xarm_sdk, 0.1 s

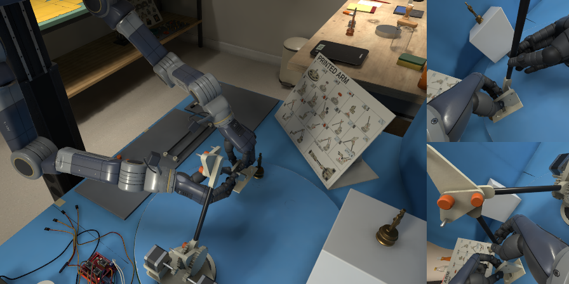R 650 -40 207, 46 89 2, 83 -43 -35, 5, tips 15 36 124, 21 56 126, 4 56 126, -12 50 122, -28 52 109. L 632 54 152, -2 5 -100, -100 7 2, 2, tips 15 -38 124, 24 -55 125, 5 -55 125, -10 -43 56, -22 -42 51. Base. Camera 901 -576 816, -37 67 -65, 88 48 -1
right.set_servo_cartesian([650.3, -40.5, 206.7, -86.0, -69.5, -31.4])
right.set_gripper_position(47)
right.move_thumb(15.5, 35.7, 124.0)
right.move_index(21.1, 56.2, 125.7)
right.move_middle(4.2, 55.8, 125.8)
right.move_ring(-12.2, 49.6, 121.7)
right.move_little(-27.6, 51.6, 109.1)
left.set_servo_cartesian([632.0, 54.4, 151.8, 178.6, 2.6, -93.8])
left.set_gripper_position(18)
left.move_thumb(14.7, -38.1, 124.4)
left.move_index(24.1, -55.0, 125.1)
left.move_middle(4.9, -55.3, 125.2)
left.move_ring(-10.4, -42.6, 56.0)
left.move_little(-21.9, -41.7, 50.6)
base.move(0.0, 0.0, 0.0)

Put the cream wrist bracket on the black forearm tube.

right.set_servo_cartesian([650.2, -40.7, 206.7, -86.0, -69.5, -31.4])
right.set_gripper_position(0)
right.move_thumb(17.1, 51.4, 118.3)
right.move_index(20.1, 46.7, 121.9)
right.move_middle(4.6, 50.4, 123.2)
right.move_ring(-12.2, 50.0, 121.7)
right.move_little(-27.6, 52.0, 109.1)
left.set_servo_cartesian([636.5, 53.1, 152.2, 178.7, 2.6, -93.8])
left.set_gripper_position(0)
left.move_thumb(17.7, -65.1, 112.4)
left.move_index(20.8, -40.7, 119.1)
left.move_middle(5.0, -42.9, 118.4)
left.move_ring(-10.6, -42.8, 55.8)
left.move_little(-21.5, -41.7, 50.6)
